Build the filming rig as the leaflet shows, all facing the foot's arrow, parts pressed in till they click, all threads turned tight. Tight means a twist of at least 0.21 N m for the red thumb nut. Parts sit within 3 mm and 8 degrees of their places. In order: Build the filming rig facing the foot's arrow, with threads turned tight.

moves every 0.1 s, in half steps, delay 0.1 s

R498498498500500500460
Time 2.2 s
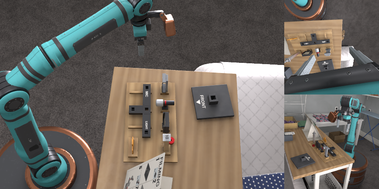C559 R493792483500600500490500600110

R500500488500500500460
R502502473500500500460
R504508449500500498466
R507516428501500496500
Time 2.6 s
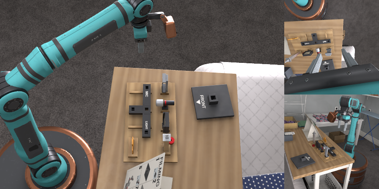C559 R494793480500600500490500600053

R510528407500502490500
R514536393501504482500
R513542385500504476500
R513544383499506470500
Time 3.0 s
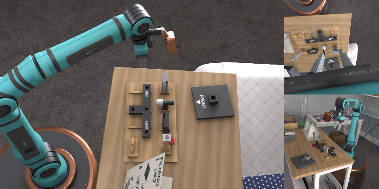C559 R496799463507600501492500600048

R511546385499506468500
R513548385501506465500
R513550387501506465500
R515550386501506465500
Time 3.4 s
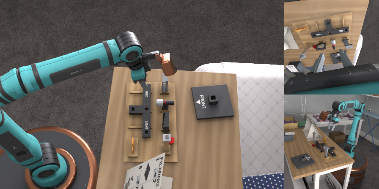C559 R499808442527596501496500600048

R517552388499506466500
R520554390499506466500
R522558393499506468500
R524558395499506468500
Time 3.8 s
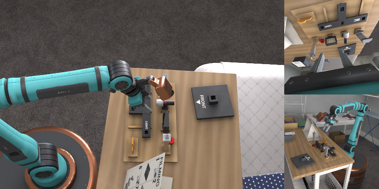C559 R502818422546589500499500600048

R527562399499506470500
R530564402500506472500
R532564416499504480500
R531558435498502488500
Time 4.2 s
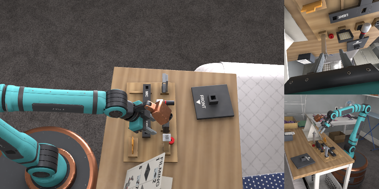C559 R507830404561579499503500600048

R528548459
R523536478
R515522490
hold
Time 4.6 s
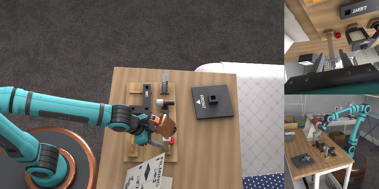C559 R513838396563577498503500600048

hold
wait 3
R498496500
hold
hold
